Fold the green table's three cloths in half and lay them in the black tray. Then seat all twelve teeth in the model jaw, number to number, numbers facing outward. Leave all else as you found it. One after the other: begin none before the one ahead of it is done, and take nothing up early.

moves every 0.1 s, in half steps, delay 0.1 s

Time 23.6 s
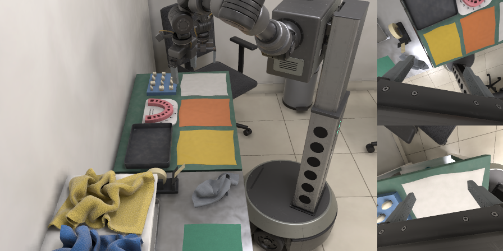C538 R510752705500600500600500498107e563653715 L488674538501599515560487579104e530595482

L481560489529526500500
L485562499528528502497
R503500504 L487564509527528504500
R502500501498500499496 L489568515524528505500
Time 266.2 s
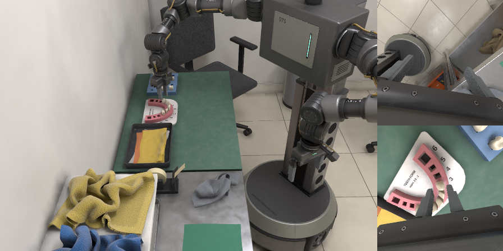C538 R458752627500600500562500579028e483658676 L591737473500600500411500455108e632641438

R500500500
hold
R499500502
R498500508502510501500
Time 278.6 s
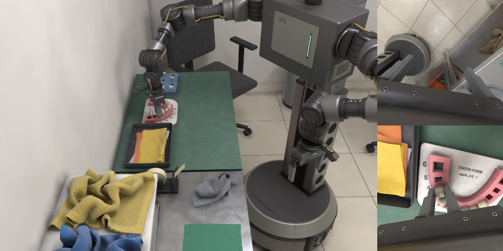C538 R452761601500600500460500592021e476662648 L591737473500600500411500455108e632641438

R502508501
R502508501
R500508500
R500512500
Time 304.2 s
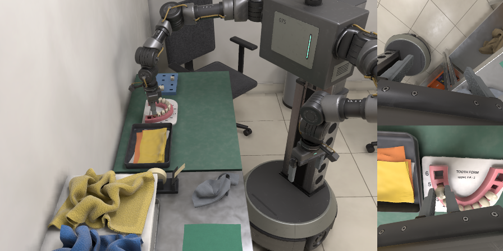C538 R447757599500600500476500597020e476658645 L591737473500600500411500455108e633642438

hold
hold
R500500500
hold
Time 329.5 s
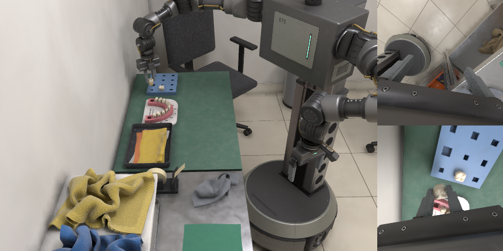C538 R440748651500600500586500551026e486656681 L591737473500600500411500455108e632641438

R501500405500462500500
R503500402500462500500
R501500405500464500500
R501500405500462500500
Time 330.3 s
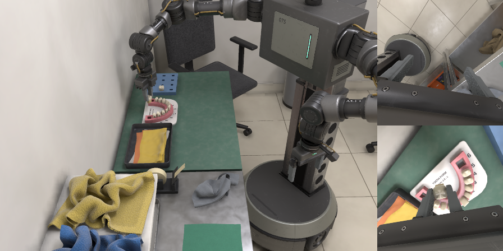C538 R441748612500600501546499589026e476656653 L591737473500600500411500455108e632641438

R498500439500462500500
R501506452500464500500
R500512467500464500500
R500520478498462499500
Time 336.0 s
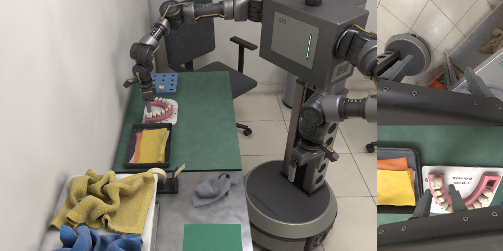C538 R442752603500600500469500595036e476655647 L591737473500600500411500455108e633641438

R513498570500462500500
R516500583501462498500
R518500588500462500500
R518500593500462500500
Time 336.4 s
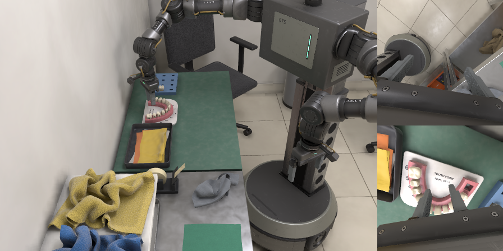C538 R445752619500600501444500583036e478653663 L591737473500600500411500455108e633641438

R519500595500462500500
R517500595501464498500
R518498593501462498503e533488569
R518500588498462499500e534488567
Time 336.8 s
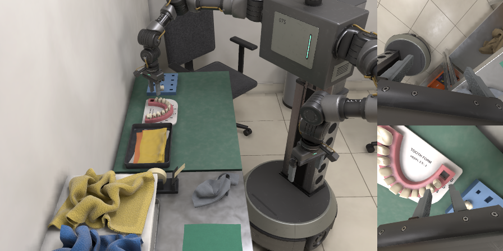C538 R448752639500600501424500565036e484651679 L591737473500600500411500455108e633641438

R517500581498462499500
R515500571500464500500
R511500561500462500500e528510544
R508504548500462500500
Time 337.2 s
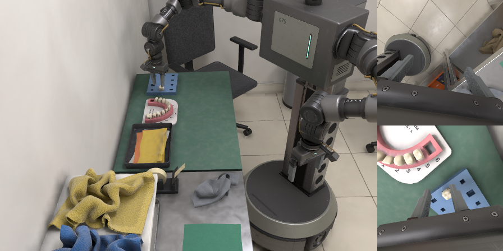C538 R451752655500600500409500541039e491651691 L591737473500600500411500455108e632641438

R507506537502462501500
R504510520502462501500
R503512508500464500500
R501512503501474498500
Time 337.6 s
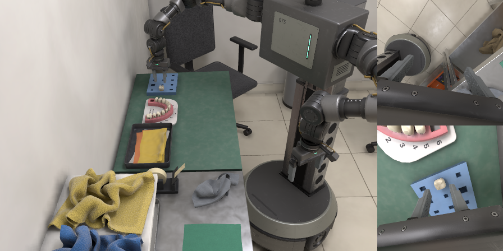C538 R452754662500600500401500514039e493652694 L591737473500600500411500455108e633641438

R500508500500486500500
hold
hold
hold
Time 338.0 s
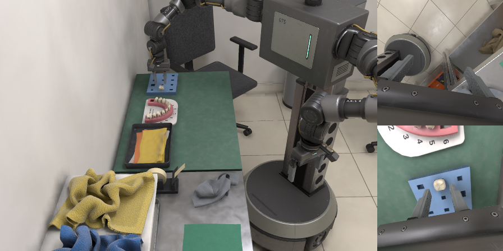C538 R452755662500600500400500505039e493652693 L591737473500600500411500455108e633641438

R500510500
R500520500
R503524499
R503522499
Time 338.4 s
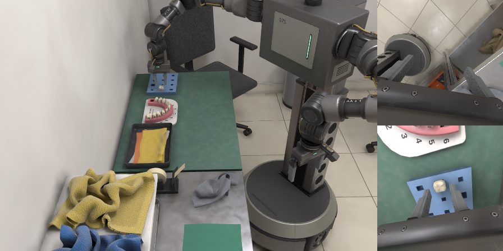C538 R453759662500600500400500505039e492653692 L591737473500600500411500455108e633641438

R501518498
R500518500
R500516500
R500512500
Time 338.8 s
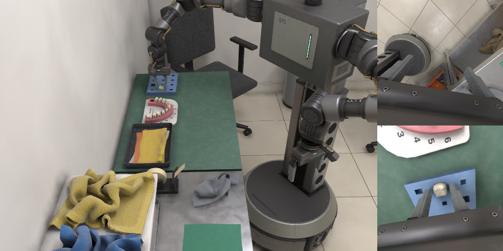C538 R453762662500600500400500505039e491655691 L591737473500600500411500455108e633641438

R502508501
R500506500
hold
hold
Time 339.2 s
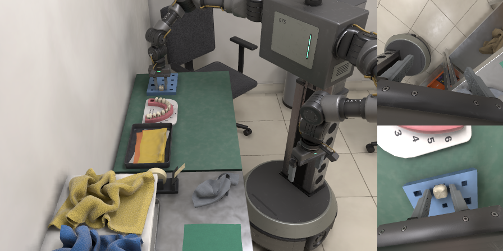C538 R453764662500600500400500505039e491656691 L591737473500600500411500455108e633641438

R501500498501500498491
hold
hold
hold
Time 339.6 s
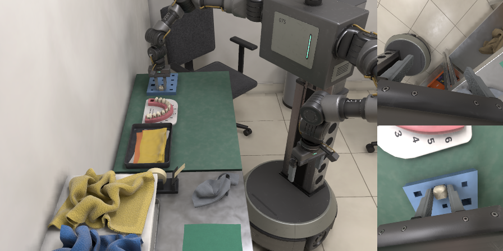C538 R453764662501600500400501505030e491656690 L591737473500600500411500455108e633641438

R502500501500500500470
hold
hold
R500500500
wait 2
R500496500
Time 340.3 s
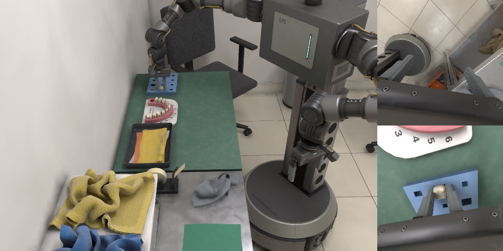C538 R453764662501600500400501505026e491656690 L591737473500600500411500455108e633641438

R500492500
R500488500
R500484500
R500480500
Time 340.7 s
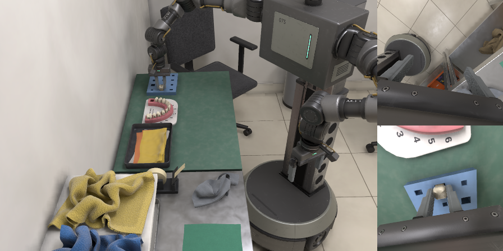C538 R453762662501600500400501505026e491655691 L591737473500600500411500455108e632641438

R500478500
R500474500
R500468500
R500464500
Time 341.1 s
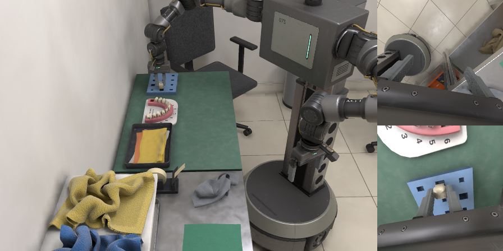C538 R453756662501600500400501505026e492653693 L591737473500600500411500455108e632641438

R500462500
R500464500
R500468500
R500482500
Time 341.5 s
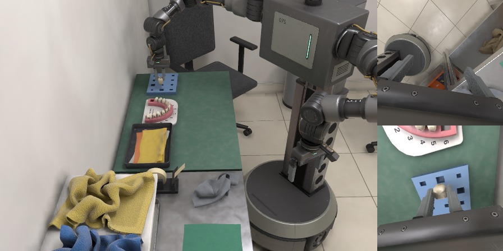C538 R453749662500600500400500505026e494651695 L591737473500600500411500455108e632641438

hold
R500500500
hold
R500498500499502502500
R499498497499514502500
R498500495500528500500
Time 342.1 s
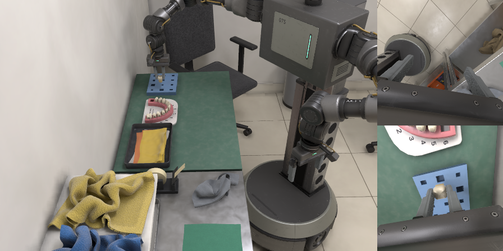C538 R453748662500600500400500507026e494650696 L591737473500600500411500455108e632641438

R496500489500536500500
R494500484500538500500e490494489
R492500479500536500500
R490500475500536500500
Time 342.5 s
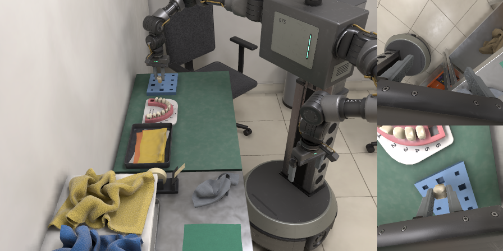C538 R452748659500600500405500532026e492650693 L591737473500600500411500455108e633641438

R491500473500538500500
R488500470500538500500
R489500468500536500500
R487500467500536500500
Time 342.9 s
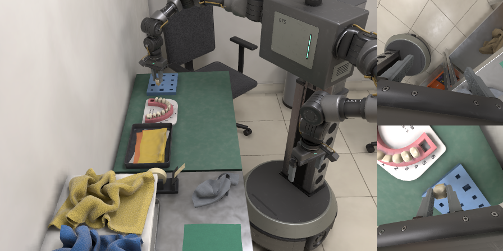C538 R449748653501600500418500557026e489650688 L591737473500600500411500455108e633641438

R486498464500536500500
R486500464500538500500
R488500465500538500500
R486498464500536500500
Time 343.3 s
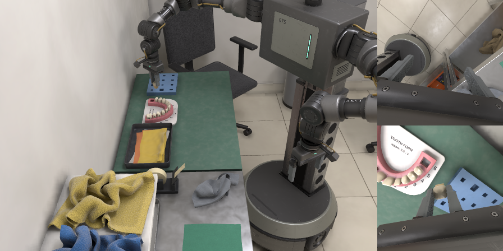C538 R447748646501600500436500577026e486651682 L591737473500600500411500455108e633641438

R487500467500536500500
R488500470502536501500
R491500472502536501500
R491500473500538500500
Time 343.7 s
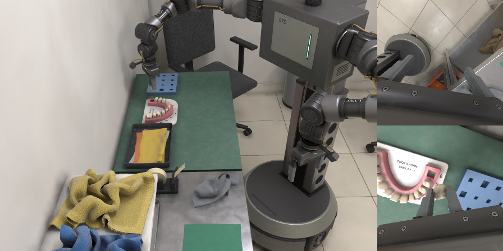C538 R444748639500600501459500591026e483652676 L591737473500600500411500455108e633641438

R491502478500538500500e492502479
R493504483500536500500e493498481
R494512488499536502500
R497520492499536502500
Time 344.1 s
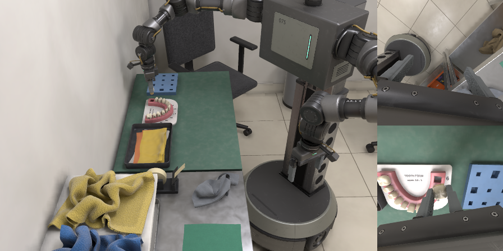C538 R442749634501600500485500599026e481653672 L591737473500600500411500455108e633641438

R499524497500536500500
R500524500500534500500
R500520500500522500500
R501514498500510500500
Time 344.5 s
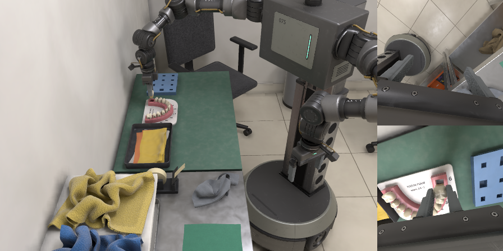C538 R442754634500600500511500599026e481657671 L591737473500600500411500455108e633642438

hold
R500502500
hold
hold
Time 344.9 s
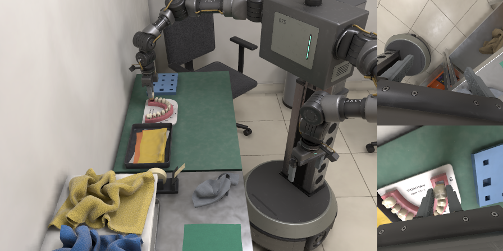C538 R442755634500600500513500599026e481657670 L591737473500600500411500455108e633642438

R502504501
R502508501
R500510500
R500508500
hold
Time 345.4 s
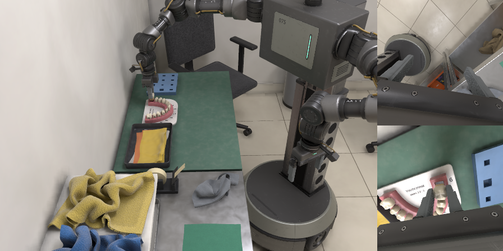C538 R442757634500600500513500599026e481658670 L591737473500600500411500455108e633642438

hold
hold
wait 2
R500504500
R500508500
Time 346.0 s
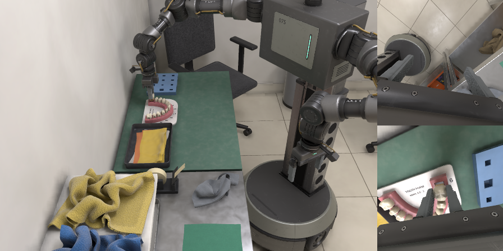C538 R442758634500600500513500599026e481658670 L591737473500600500411500455108e633642438

R500510500
R500508500
R500508500
R500508500
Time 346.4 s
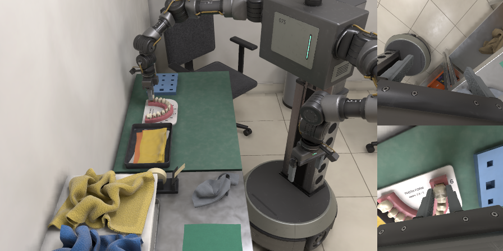C538 R442759634500600500513500599026e481659669 L591737473500600500411500455108e633642438

R502510501
R502510501
R502510501
R502508501
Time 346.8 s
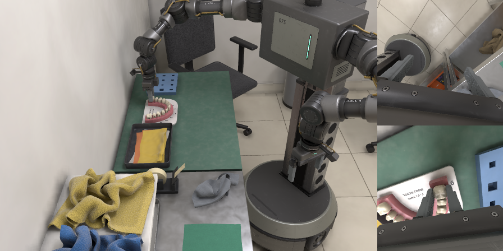C538 R442762634500600500513500599026e481661669 L591737473500600500411500455108e633642438

R502508501
R502510501
R500512500
R500500500500500500500
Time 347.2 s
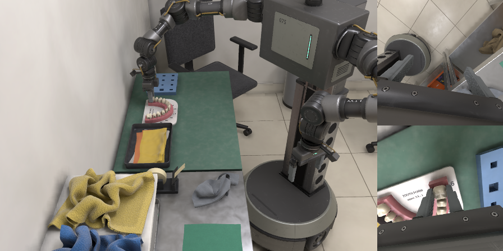C538 R442762634500600500513500599026e481661668 L591737473500600500411500455108e633642438

hold
hold
hold
hold
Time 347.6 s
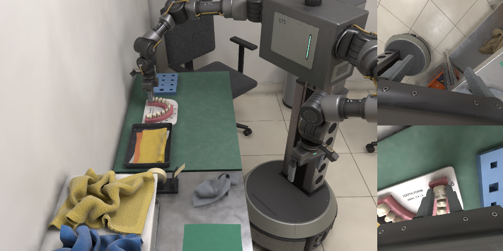C538 R442762634500600500513500599026e481661669 L591737473500600500411500455108e633642438

hold
R502500501500500500510
hold
R502494501
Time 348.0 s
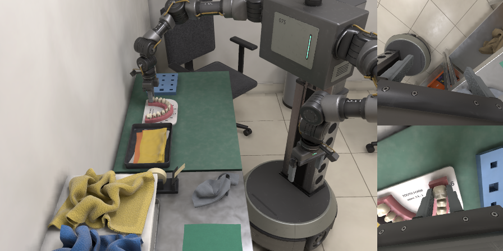C538 R442762634500600500513500599036e481661669 L591737473500600500411500455108e633642438

R500484500
R498474499
R498468499
R500462500
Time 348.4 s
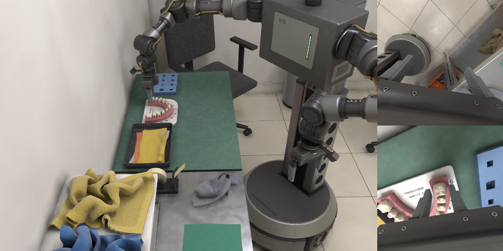C538 R442758634500600500513500599036e481659670 L591737473500600500411500455108e633642438

R502458501501502498510
R507456503
R514458507500506500521
R525460512500510500500
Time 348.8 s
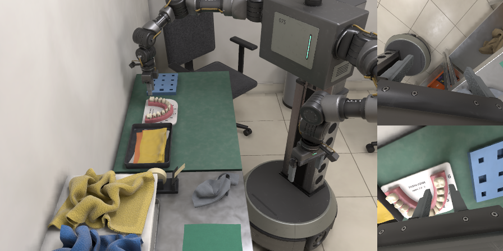C538 R443749634500600500515500599052e482654674 L591737473500600500411500455108e633642438

R537462515500514500516
R550466521500520500500
R558468528500524500511
R565470531501524498500
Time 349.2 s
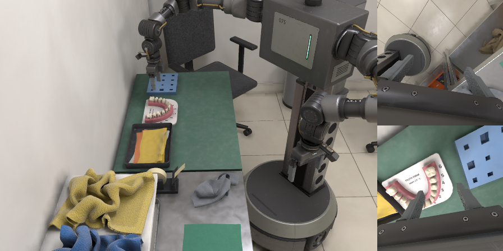C538 R453741639500600500529500596079e487652684 L591737473500600500411500455108e633642438

R569472531501526498511
R573476533500528500500
R573478533500530500510
R575480534501530498500
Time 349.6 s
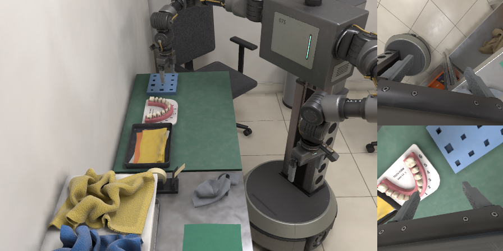C538 R468736646499600500548500588100e495651697 L591737473500600500411500455108e633642438

R569482531499526497500
R542490518499516497500e525490527 Le499500502
Re506486505
hold
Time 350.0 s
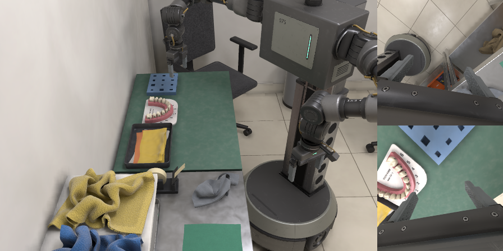C538 R478733650500600500559500581100e501649703 L591737473500600500411500455108e633641438

Re499484497
R500500500500500500500e497482496 Le499500502
Re499480497
Re499482497
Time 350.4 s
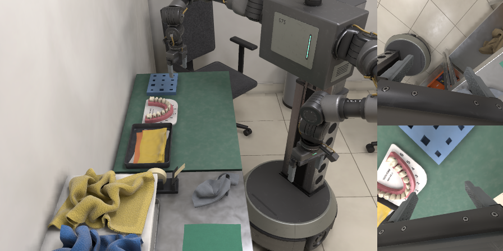C538 R477733650500600500559500581100e500646702 L591737473500600500411500455108e632641438

R504500502500500500510e501482498
R520496509500508500500e513496511
R541492520500516500500e530518530
R552490525500520500500
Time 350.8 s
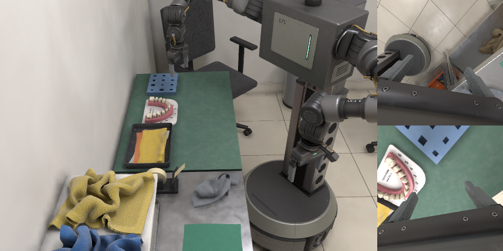C538 R482732652500600500563500578110e503646705 L591737473500600501411500455108e632641438

R547490522500518500500
R535494515502514501500
R522496506503508499500
R511498501501504498500
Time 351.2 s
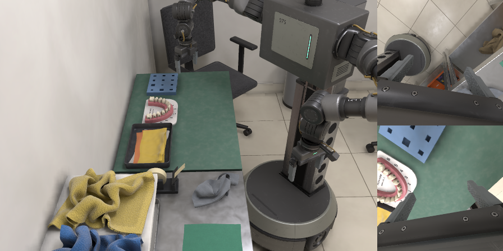C538 R489731656500600501571499571110e508650710 L591737473500600500411500455108e632641438

hold
hold
hold
hold
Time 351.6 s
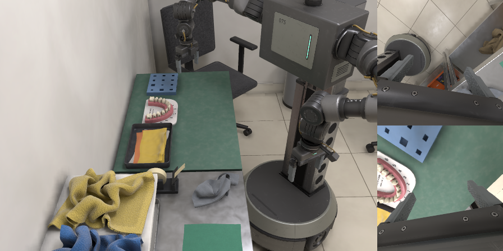C538 R490731656500600501571499570110e508650710 L591737473500600500411500455108e632641438

hold
hold
hold
hold
hold
